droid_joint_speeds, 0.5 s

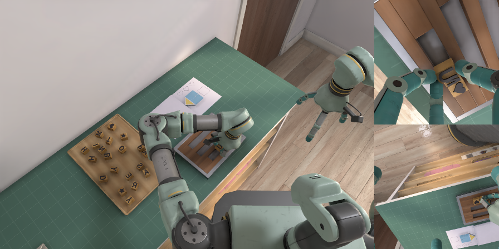R joints 111 40 -82 110 -115 131 116, 423 -181 307, 0 0 -100, 0 100 0, 142, tips 0 -82 147, 71 41 147, -71 41 147. L joints 79 25 -89 112 -147 119 94, 447 90 49, 9 11 -99, 66 74 14, 19, tips 0 35 147, 7 -5 146, -8 -5 146. Torso joints 378. Base. Camera -81 235 1046, 54 0 -84, 1 -100 1

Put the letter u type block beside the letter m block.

[-0.01, 0.00, 0.00, 0.00, 0.00, 0.00, 0.00, 0.00, 0.000, 0.000, 0.000, 0.000, 0.000, 0.000, 0.000, 0.000, 0.000, -0.01, 0.03, -0.02, -0.03, 0.12, -0.15, 0.03, 0.97, 0.000, 0.000, 0.000, 0.000, 0.000, 0.000, 0.000, 0.000, 0.000, 0.002, 0.000, 0.000, 0.000]
